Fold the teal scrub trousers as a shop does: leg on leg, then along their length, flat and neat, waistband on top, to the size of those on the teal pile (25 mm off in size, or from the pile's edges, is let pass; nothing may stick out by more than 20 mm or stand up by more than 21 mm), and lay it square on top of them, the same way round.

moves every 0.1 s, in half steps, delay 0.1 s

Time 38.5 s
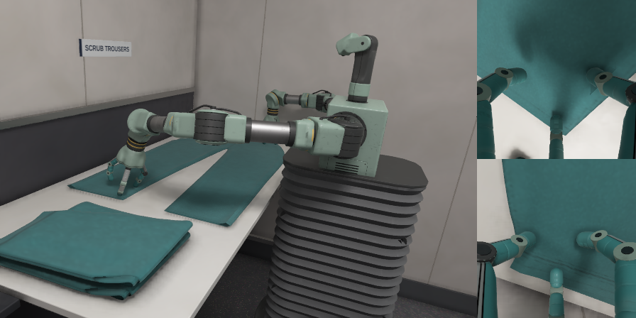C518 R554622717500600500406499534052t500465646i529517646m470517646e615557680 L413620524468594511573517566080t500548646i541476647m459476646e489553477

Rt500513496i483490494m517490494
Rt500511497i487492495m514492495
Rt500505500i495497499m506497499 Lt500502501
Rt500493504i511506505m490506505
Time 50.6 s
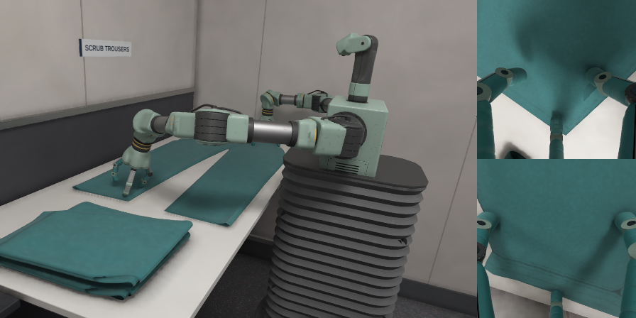C518 R546622713500600500406500534140t500421648i568539648m432539648e609558680 L418620523468594511573517566080t500548647i541476647m458476647e490552471

R504506498t500515504i480489505m520489505
Rt500513502i481490503m519489503
Rt500514501i478488501m520488501
Rt500514500i478488500m520488500
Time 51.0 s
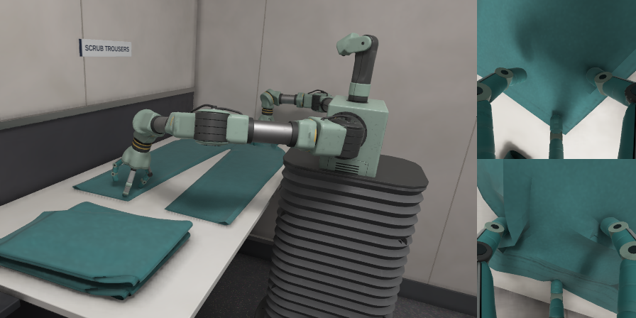C518 R546621712499600500406499533108t500436651i555531651m448530651e609558680 L418620522468594511573517566080t500548647i541476647m459476647e490552471

Rt500510499i482490499m515491499 Lt500499499m499500500
Rt500503498i491495498m505497498
Rt500499498i496498498m499500498
R507512501498500496500t500493499i503502499m493504499
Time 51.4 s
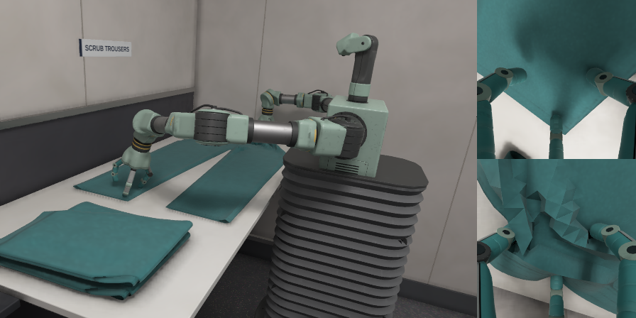C518 R546621712499600500406499533090t500444649i547527649m458525649e609558680 L418620523468594511573517566079t500548646i541476647m459476647e490552471

Rt500486499i511507499m484509499
Rt500483498i516509498m479511498
Rt500485497i515509497m480511497 Lt500500501m498501500
Rt500490497i512507497m485508496
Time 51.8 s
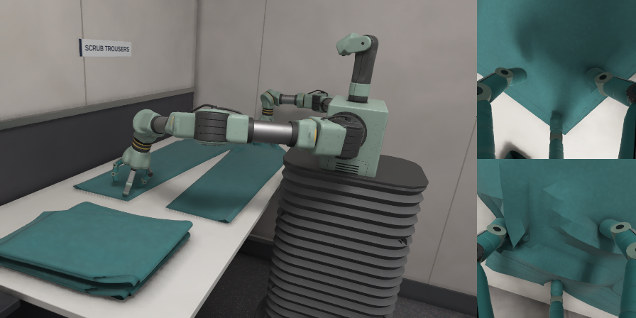C518 R546622713499600500406499533126t500427647i560535647m439535648e609558680 L418620523468594511573517566079t500548646i541476647m459476647e490552471

R504506498t500494498i509505498m491505497
Rm494503498 Lm499500500
Rm497502499 Lt500501500
Ri501500500m500501500
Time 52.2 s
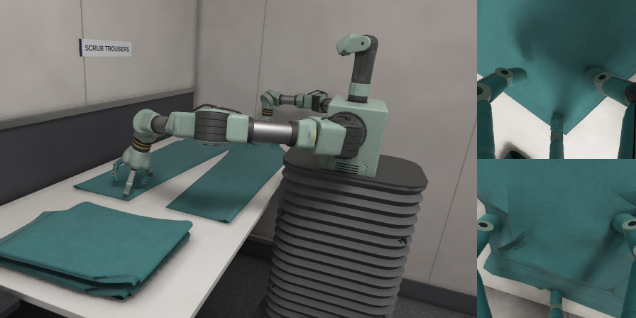C518 R547623713500600500406500533142t500421645i569540645m430540645e609558680 L418620523468594511573517566080t500547647i541476647m458476647e490552471

Rt500504501i496497501m505498502
Rt500513503i487492504m515492505
Rt500524504i472484505m529483505
Rt500533503i459476502m543475502
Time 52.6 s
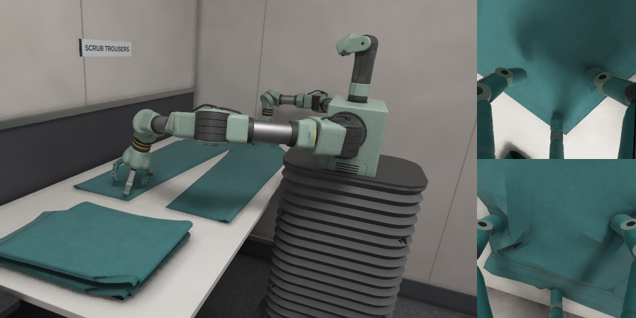C518 R546622713499600500406500533122t500432647i560535648m439535648e609558680 L418620523468594511573517566080t500548647i541476647m458476647e490552471

Rt500533499i456475497m545474496 Lt500501500
Rt500523497i467481494m532482494
Rt500511496i479488493m514492494 Lm499499500
Rt500495500i499500499m493504501
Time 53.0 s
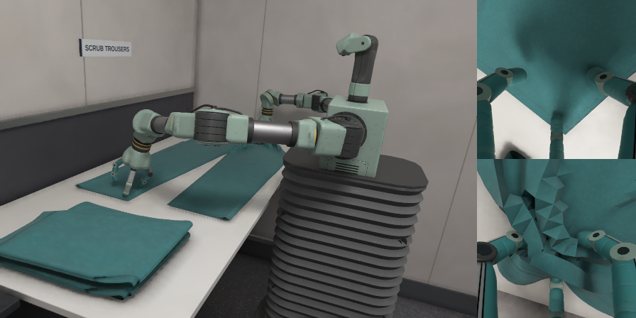C518 R546622712499600499406499533041t500464646i525514646m481511644e609558680 L418620523468594511573517566080t500549647i541476647m459477646e490552471

Rt500476502i523513503m471517504 Lt500499500
Rt500468501i534520502m461522503
Rt500471499i535521500m463521500
Rt500483498i529518496m470518496
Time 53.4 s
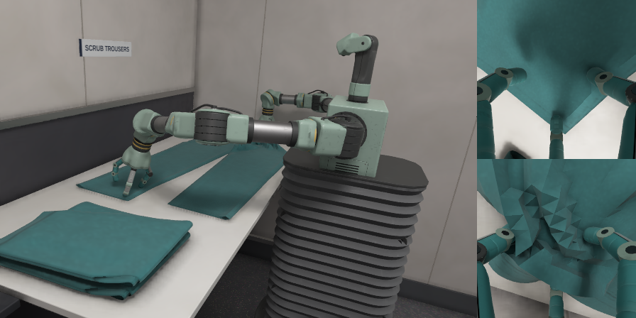C518 R547622713499600500406499534115t500432647i556532648m444532648e609558680 L418620523468594511573517566080t500549647i541476647m458476646e490552471

Rt500495499i520512495m480512495 Lt500499500
Rt500501500i513508495m488508495
Ri507504497m494504497
Ri502501499m499501499
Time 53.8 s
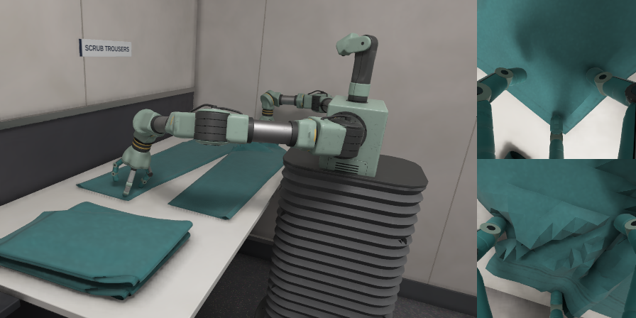C518 R547623713500600499406500534140t500429646i570541643m429541643e609558680 L418620523468594511573517566080t500548647i541476647m458476646e490552471

Ri498499501m504497502
Rt500509501i488493505m513492505
Rt500519502i473484506m527484506
Rt500531501i458475503m542476503
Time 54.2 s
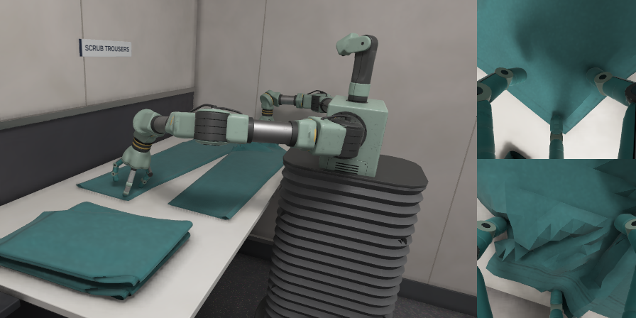C518 R546622713500600500406500533123t500435647i563536646m437536646e609558680 L418620523468594511573517566080t500548647i541476647m458476646e490552471

Rt500537496i448470494m552471494
Rt500529494i456475490m543476490
Rt500522493i473485488m525486489
Rt500509497i492496495m504497496
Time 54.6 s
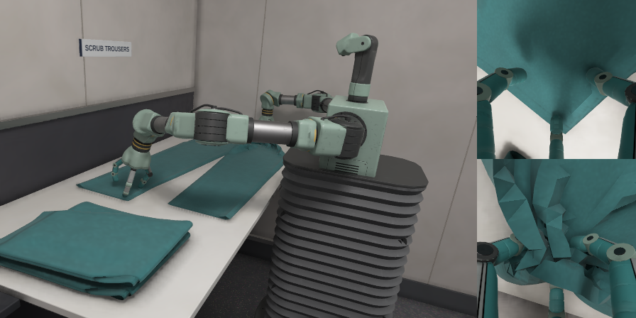C518 R546623712500600499406500533025t500473642i518510642m487508640e609558680 L418620523468594511573517566080t500548647i541476647m458476646e490552471

Rt500506499i496499499m498501501 Lt500499500
Rt500498503i502502502m493504504
Rt500481506i517510506m479512508
Rt500464505i533519505m464520506
